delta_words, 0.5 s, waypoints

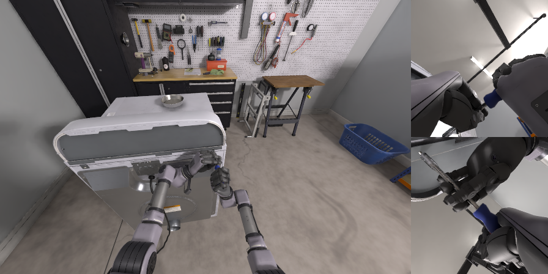R 87 426 317, 40 -92 -2, -92 -40 -1, 0, tips 19 64 108, 22 41 64, 5 39 65, -11 34 60, -27 36 54. L 61 479 395, 98 3 17, -3 100 -1, 0, tips 11 -44 123, 20 -46 124, 5 -50 125, -10 -43 120, -29 -53 109. Base. Head 0 40. Camera 1385, 0 65 76, 100 0 0

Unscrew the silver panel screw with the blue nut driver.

R left 54 up 7 near 5 tipaway 13 cw 1 tipright 48t505519483i500501493m500503495r500503494l500501494 L left 9 up 3 away 5 tipaway 0t511461476i498523487m500511494r500502499l500503499
